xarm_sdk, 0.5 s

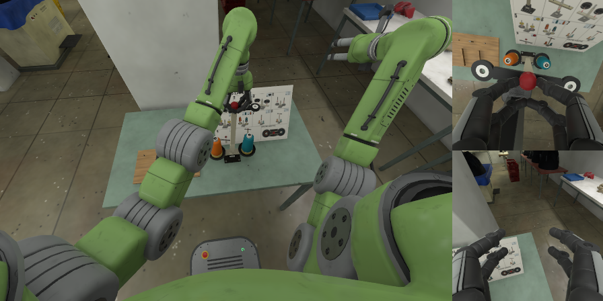R 622 -470 530, 83 -18 -53, -21 -98 0, 71, tips 19 -43 146, 18 44 146, -18 44 147, -18 -44 147. L 563 -102 386, 0 0 -100, 9 -100 0, 23, tips 19 19 146, 18 -20 146, -18 -6 142, -18 5 141. Base. Camera 103 -11 838, 53 -6 -85, -12 -99 0
right.set_servo_cartesian([622.2, -470.4, 529.8, 179.5, -58.3, -11.8])
right.set_gripper_position(479)
right.move_thumb(18.6, -43.4, 146.4)
right.move_index(18.4, 43.6, 146.3)
right.move_middle(-18.4, 43.7, 146.5)
right.move_ring(-18.4, -43.6, 146.7)
left.set_servo_cartesian([563.4, -102.5, 385.7, 179.9, 0.1, 5.1])
left.set_gripper_position(155)
left.move_thumb(18.9, 19.5, 145.9)
left.move_index(18.4, -19.6, 146.1)
left.move_middle(-18.4, -6.1, 141.7)
left.move_ring(-18.4, 4.9, 141.2)
base.move(0.0, 0.0, 0.0)

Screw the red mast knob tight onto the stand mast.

right.set_servo_cartesian([622.4, -470.4, 529.7, 179.4, -58.2, -11.7])
right.move_thumb(18.6, -43.3, 146.3)
right.move_index(18.4, 43.9, 146.3)
right.move_middle(-18.4, 44.0, 146.6)
right.move_ring(-18.4, -43.9, 146.7)
left.set_servo_cartesian([564.0, -102.9, 386.3, 180.0, 0.2, 6.3])
left.set_gripper_position(191)
left.move_thumb(19.0, 22.7, 146.5)
left.move_index(18.4, -22.8, 146.6)
left.move_middle(-18.4, -9.5, 142.4)
left.move_ring(-18.4, 7.8, 141.7)
base.move(0.1, 0.1, 0.0)
